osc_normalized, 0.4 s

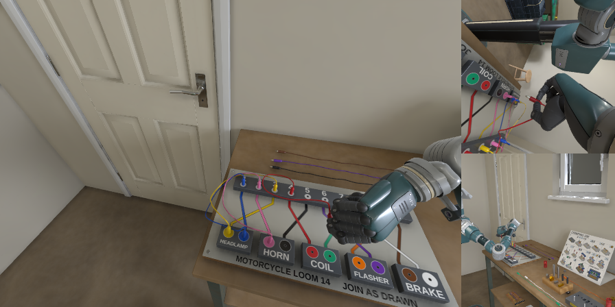R 364 -115 1035, 21 73 -65, -96 27 0, 0, tips 19 35 106, 19 55 108, 7 46 62, -10 43 56, -22 42 51. Base. Camera 132 16 1390, 70 18 -69, 24 -97 0

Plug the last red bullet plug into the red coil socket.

[-0.048, -0.035, -0.267, 0.253, -0.057, 0.248, 1.00, 0.000, 0.000, 0.000, 0.000, 0.000, 0.000, 0.000, 0.000, 0.000, 0.000, 0.000, 0.000, 0.000, 0.000, 0.000, 0.000, 0.000, 0.000]
